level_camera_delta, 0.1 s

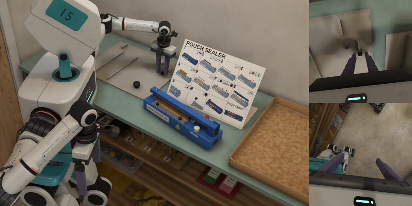R -173 985 839, 0 100 0, -18 0 -98, 128. L 80 1214 1755, 0 100 0, 83 0 -56, 36. Base. Camera 1250, 2 63 77, 100 -3 0

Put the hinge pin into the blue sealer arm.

L500508499500500500500 B500500500
